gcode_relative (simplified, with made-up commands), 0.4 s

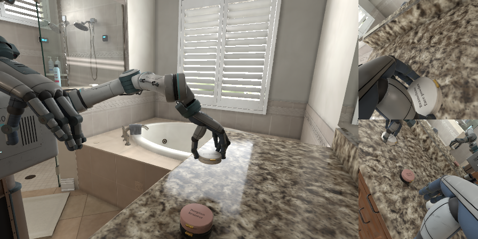R 436 -130 208, 0 0 -100, 94 34 0, 93, tips 15 -10 122, 21 103 119, 4 105 123, -13 105 119, -28 101 98. L 666 185 93, 0 -1 -100, -92 -39 0, 63, tips 16 -9 122, 21 -88 122, 4 -87 123, -12 -79 120, -28 -81 107. Camera 749 -350 321, -31 92 -23, 94 33 3

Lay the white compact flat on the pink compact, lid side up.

T2 G91 G1 X6.5 Y-90.6 Z2.7 A0.1 B0.1 C0.1 S48.3
T2 M100 (thumb) -1.5 0.4 0.2
